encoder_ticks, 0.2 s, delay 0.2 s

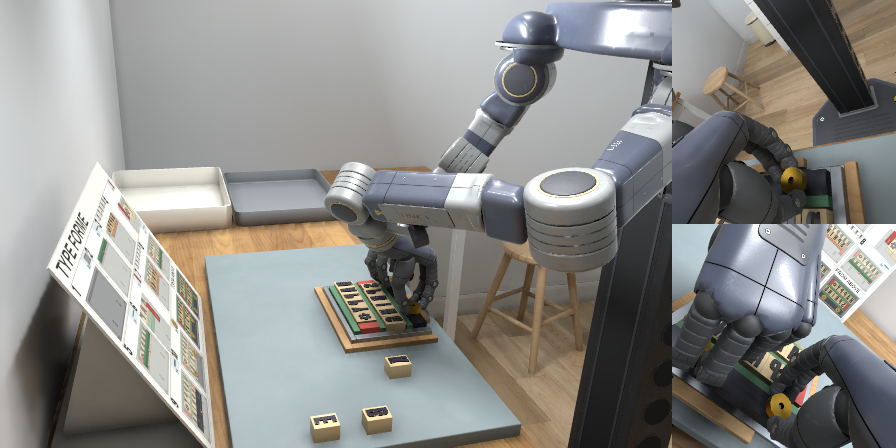R joints 43 29 -96 120 -4 -91 55, 396 -48 61, 7 1 -100, 99 8 7, 16, tips 13 31 124, 24 62 125, 6 63 125, -10 41 58, -21 40 53. L joints 21 73 -93 71 113 -92 -106, 400 48 61, -3 -1 -100, 91 41 -3, 15, tips 18 -31 124, 24 -64 125, 6 -59 124, -10 -40 60, -21 -40 54. Torso joints 587. Base. Camera 756 858 518, -25 -90 -35, -97 26 3
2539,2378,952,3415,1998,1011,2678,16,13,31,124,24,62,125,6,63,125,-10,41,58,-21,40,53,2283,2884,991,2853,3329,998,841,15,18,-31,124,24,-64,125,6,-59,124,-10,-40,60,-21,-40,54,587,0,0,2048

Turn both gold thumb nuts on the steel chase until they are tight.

2488,2362,986,3402,1959,968,2714,2,19,56,114,22,51,121,6,51,120,-11,42,56,-21,41,52,2265,2888,991,2845,3321,974,808,1,16,-56,114,22,-49,120,6,-52,121,-10,-41,57,-21,-40,52,587,0,0,2048
